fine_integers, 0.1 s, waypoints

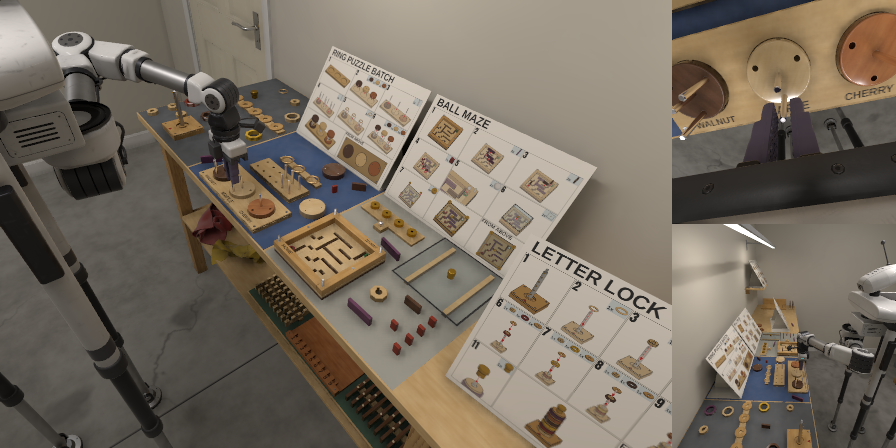R 544 47 72, 0 1 -100, 0 -100 -1, 14. Base. Camera 181 -800 696, 49 57 -66, 78 -63 4
54386,4708,7212,-31332,-25,25,1371,0,0,0

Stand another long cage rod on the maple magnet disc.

54398,4726,7952,-31382,-57,19,1371,2,-31,0
